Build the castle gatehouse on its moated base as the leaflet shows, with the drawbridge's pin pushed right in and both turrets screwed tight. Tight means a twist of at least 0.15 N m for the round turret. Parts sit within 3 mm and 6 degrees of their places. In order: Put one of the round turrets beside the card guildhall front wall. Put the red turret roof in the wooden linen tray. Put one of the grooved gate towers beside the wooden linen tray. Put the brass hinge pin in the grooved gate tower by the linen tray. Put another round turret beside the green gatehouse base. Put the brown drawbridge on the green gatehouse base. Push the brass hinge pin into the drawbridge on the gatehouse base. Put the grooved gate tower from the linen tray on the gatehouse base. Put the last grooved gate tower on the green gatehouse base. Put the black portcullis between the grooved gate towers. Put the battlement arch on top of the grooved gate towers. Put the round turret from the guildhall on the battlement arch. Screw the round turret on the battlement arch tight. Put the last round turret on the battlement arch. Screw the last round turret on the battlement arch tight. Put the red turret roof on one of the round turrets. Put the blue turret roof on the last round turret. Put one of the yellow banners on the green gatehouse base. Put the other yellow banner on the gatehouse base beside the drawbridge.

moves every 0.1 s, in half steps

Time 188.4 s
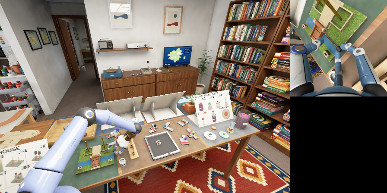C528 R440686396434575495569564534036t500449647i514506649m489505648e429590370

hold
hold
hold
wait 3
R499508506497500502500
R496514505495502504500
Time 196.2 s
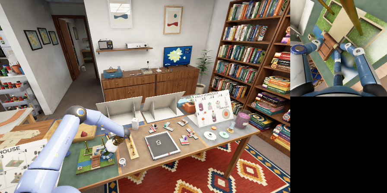C528 R419690391431571492566568531035t500449647i514505649m490503647e418588371

R501504502500502500500
R503504500500504500500
R503504500500504500500
R503506500500504500500
hold
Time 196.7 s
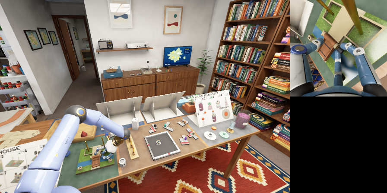C528 R420690391430571494567568530035t500449647i515505649m490503647e418587371

hold
Ri495500499
hold
Rm502501500
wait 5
Ri504502500m496502500
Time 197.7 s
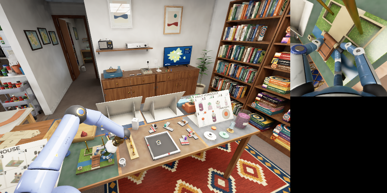C528 R420690391430571494567568530035t500449647i515505650m491503647e418587371

hold
hold
R502504503i504504500m497503500
Ri504505501m496504500
Ri504506502m496505501
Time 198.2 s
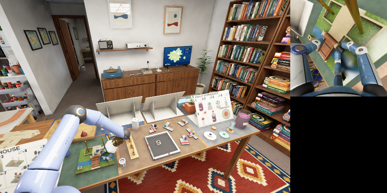C528 R420690390430571494567568530040t500449647i519507649m488504646e418587371

Ri501504502m494506503
Ri498503501m494506503
Ri497502501
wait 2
R505506506
R512506509
R521506512
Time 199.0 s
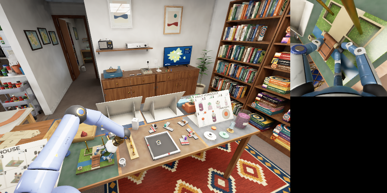C528 R420690391430571494567568529040t500449647i517507650m486505646e418587371

R528506514i502500500m502501501
R530506513i504500500m504501501
R527506512i505500500m505501500
R519506508i503500500m504503501
Ri500501500m500504502
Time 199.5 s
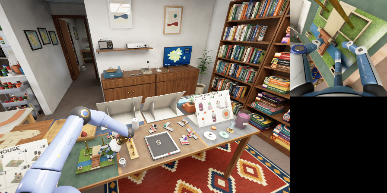C528 R426690393430571494567568529039t500449647i521506650m490504647e423589371

Ri498501500m496506503
Rm494505502
Ri492501498m497505501
Ri488501497m500504501
Ri488501496m502505500
Ri489501496m504506501
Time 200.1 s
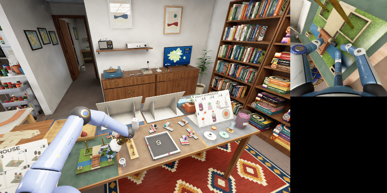C528 R426690393430571494567568530034t500449647i510507647m490504647e423589371

Ri490499496m504505500
Ri497497499m504505501
Ri502497501m503505501
Ri503498501m502505501
Rm501505500
Ri501499500m499505500
Rm498505500
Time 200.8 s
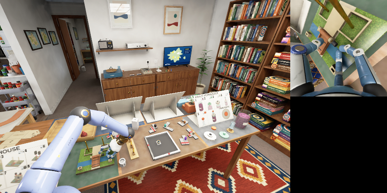C528 R426690393430571494567568529030t500449647i509505647m493505646e423589371

Rm497504500
Rm496503501
Rm496503502
Rm495502503
Rm497500502
Rm497499502
Rm498499502
Rm499500501
Rm500501501
R501504504m500503501
R498504504m501504500
R494504505m501505500
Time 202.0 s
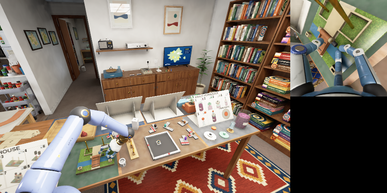C528 R426690393430572494567568529031t500449647i509505647m492505647e422589371

R491504504m501505499
R492506503m500505500
R492506503m498503501
R491506502m496501502
R491506502m495499502
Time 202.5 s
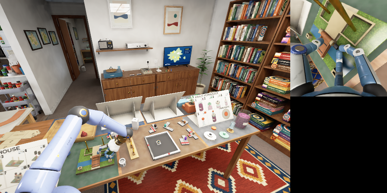C528 R423690393430572494567568530031t500449647i509505647m493506645e421588371

R493504500m495497502
Rm495496502
R500504503m497497501
Rm501500500
Rm503502499
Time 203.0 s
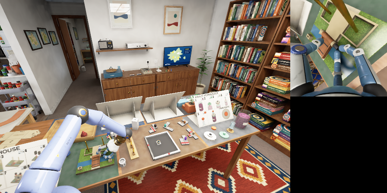C528 R422690392430571494567568529032t500449647i509505647m489503647e420588371

hold
Rm503503499
Rm502502500
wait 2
Rm500501501
Rm499502501
Rm498502501
hold
Rm497502501e479484496
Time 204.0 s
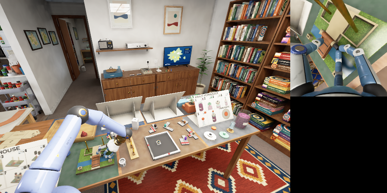C528 R422690392430571494567568529031t500449647i509505647m492505647e420588371

R501504504
R498506504m497502501
R497506502
R497506502m497502502
R498504504
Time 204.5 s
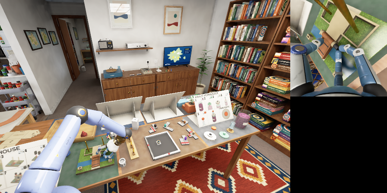C528 R422690392430572494567568529031t500449647i509505647m492505646e419588371

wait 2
Rm498502502
R500506503
hold
Rm498502501
hold
Rm497502500
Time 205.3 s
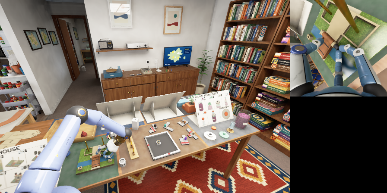C528 R422690392430572494567568529031t500449647i509505647m492505647e419588371

hold
Ri500500501
hold
Ri501500501m497502502
Rm499501502
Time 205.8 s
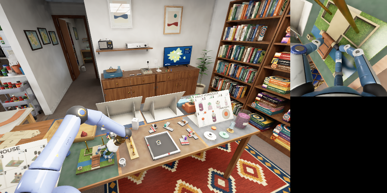C528 R422690392430572494567568529031t500449647i508505647m491505646e419588371

R501504504t500503500i513507500m487507501
R509500506t500508500i518510500m483510501
R519496508t500512500
R523486510t500512499i509505499m488508501
R520476510t500512500
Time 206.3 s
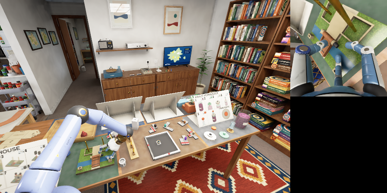C528 R424687393430571494567568530047t500462646i525515647m476513646e420587371

R519464508t500501500i499499499m499502500
R516458508t500502499i493496498m506497498
R509472506t500502500i501500500m499501500
Rt500505500
Rm496502501
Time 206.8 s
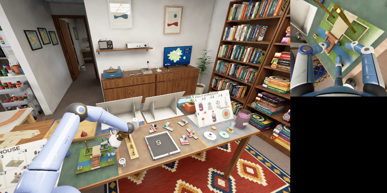C528 R427680393430572494567568530044t500467646i524514646m475514646e421582369

Rt500501500i499500500m501500500
Rt500505498i492496497m508495497
Rt500502500i499499500m502499500
Ri503502501m497501501
hold
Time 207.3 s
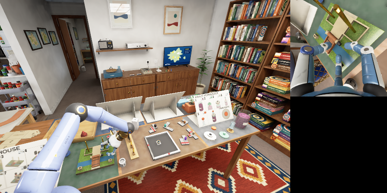C528 R427680393430571494567568530040t500470646i524514646m477514646e421582369

hold
hold
R504482505497504500500t500497500i503502500m497502500
R504456505497508500500t500492500i507504500m493505500e472448479
R501426504497512500500t500486500i512507500m488507500e465428467
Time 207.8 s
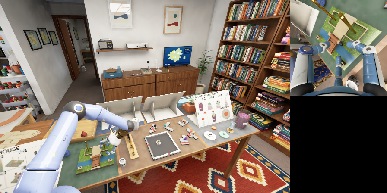C528 R427673393430572496568568526053t500465646i529517647m470517647e420579367

R498410504497514500500t500486500i513507500m487507500e463414455
R490410507497516500500t500490500m491505500e463412451
R481420514496516501500e460422450
R464440525496516501500
R448458534496516501500
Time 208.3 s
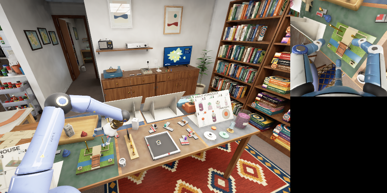C528 R421652397431572504572568514077t500453647i540523647m460523647e414564359

R430478543496516501500
R417492550496518501500
R411500555497518500500
R408502554497516500500
R407504556498516501500e437482470
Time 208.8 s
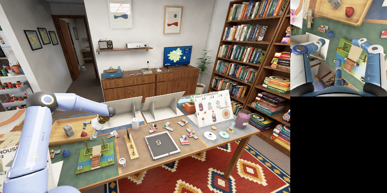C528 R398650409432572511573568500077t500453647i541523647m460523647e402560354

R408504557498518501500e437484470
R407504556498518501500e440486470
R407504556498518501500
R405504557498518501500
R406504558498518501500
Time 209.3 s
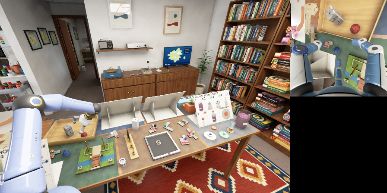C528 R373650422433572519571569487077t500453647i541523647m460523647e390561352

R407504556500516503500
R407504556500516503500
R405504557500518503500
R405504557500518503500e444512479
R411506555500518503500
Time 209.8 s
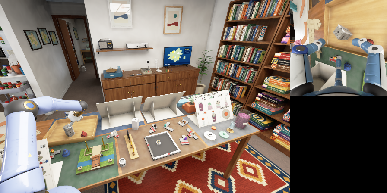C528 R348650435435571527567570475077t500453647i541523647m460523647e380566352

R416510551500518503500
R427526545500518503500
R441544537501516504500
R465556524501514504500
R488554511500510503500
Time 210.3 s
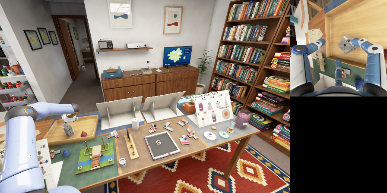C528 R333659443437570534560572465077t500453647i541523647m460523647e373575354

R501536504501506502500
hold
hold
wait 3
R499502506
hold
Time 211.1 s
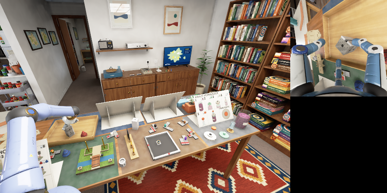C528 R334661443437569536559572464077t500453647i541523647m460523647e372577354

hold
hold
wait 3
R490526507
R483546510499500498500e474524495
R481552514
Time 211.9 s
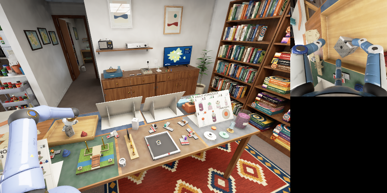C528 R331667444438570535560571464077t500453647i541523647m460523647e371581356

R482542513
R487532512
R488526511
hold
R499506506
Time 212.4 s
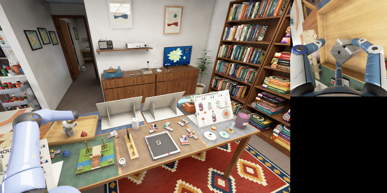C528 R328673446438570535560571464077t500453647i541523647m460523647e370587358

R501502504
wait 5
Ri493496501m507496501
Ri496498502m504498502
Ri496498502m504498502
Ri496498502m504498502
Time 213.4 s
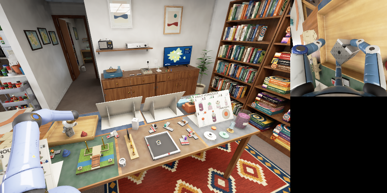C528 R328673446438570535560571464072t500453647i537521648m464521648e370587358

Ri496498502m504497502
Ri496497502m504497502
Ri496497501m505497501
Ri495497501m506497501
Ri494497500m507497500
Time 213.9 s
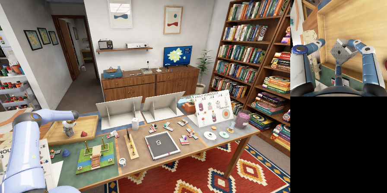C528 R328673446438570535560571464064t500453647i532518651m469518651e370587358

Ri494498501m506497500
Ri494499501m508497500
Ri493499501
R501500504i491499499
R501486504
R501464504499504498500i491499499
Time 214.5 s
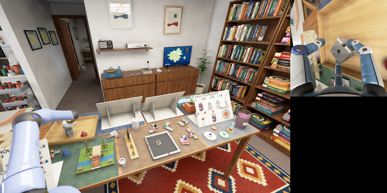C528 R328672446438570536560571464062t500453647i531518653m469516653e370586357

R500432503499510498500
R500404503499516498500e477426442
R500392503498520497500
R500394503498520497500
R506402498499520498500
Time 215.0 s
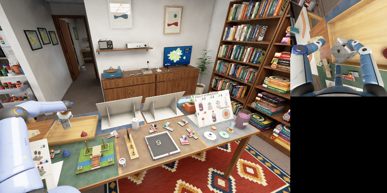C528 R328648446445572543556570455062t500453647i531518653m469516653e368572348

R517412492499520498500
R533430480499520498500
R550450470499520498500e495438426
R566472455497520500500
R577490447497520500500
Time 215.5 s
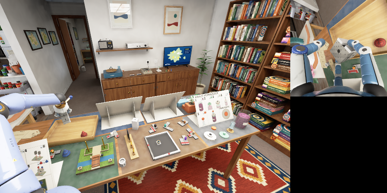C528 R338631439454572552547569445062t500453647i531518653m469516653e369557334

R587500442499520498500
R591506438499518498500
R591508438499518498500e539442428
R593508437497520500500e544446429
R591508438497520500500e553448430
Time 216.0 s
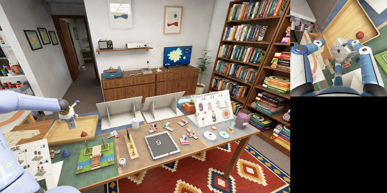C528 R361630423463572559537570438062t500453647i531518653m469516653e380542320

R591508438500520500500e565450431
R590508440500520500500
R589510442500520500500
R583512450502518499500
R573518460502518499500
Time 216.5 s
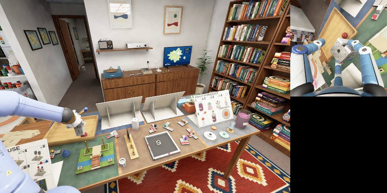C528 R384630407474570567525572435062t500453647i531518653m469516653e396533308

R549536475500516500500
R530546490500512500500e468506494
R514532505
R507512510
hold
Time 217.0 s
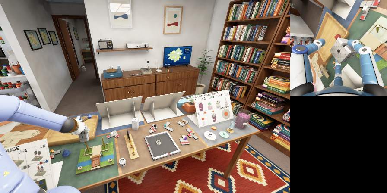C528 R391637402479570569519572433062t500453647i531518653m469516653e392534309

hold
hold
hold
hold
hold
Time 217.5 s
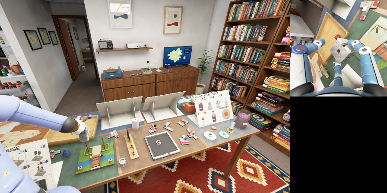C528 R391637402480570569519572433062t500453647i531518653m469516653e392534309

R501506502502500499500
R499510496505498496500
R501512494505496496500
R502512499
hold
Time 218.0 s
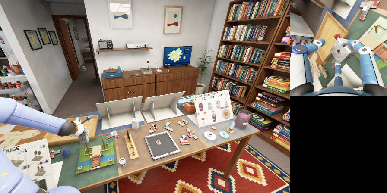C528 R391638399480569570521573435062t500453647i531518653m469516653e390534308

R503508508502500499500
hold
hold
hold
hold
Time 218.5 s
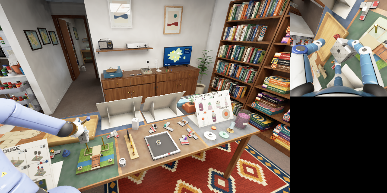C528 R391639399480568570522573435062t500453647i531518653m469516653e389535308

hold
hold
hold
hold
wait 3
R503504508
